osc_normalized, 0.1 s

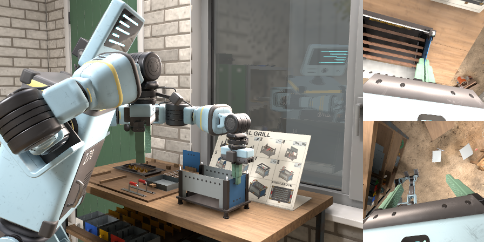R 329 -340 305, 1 0 -100, 0 -100 0, 110. L 606 72 122, 0 1 -100, 76 -65 0, 1. Base. Camera 448 -1219 482, -3 99 -11, 100 3 0

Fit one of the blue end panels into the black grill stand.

[0.000, 0.000, 0.000, 0.000, 0.000, 0.000, -1.00, 0.000, 0.000, 0.000, 0.004, 0.002, 0.000, 1.00, 0.000, 0.000, 0.000]
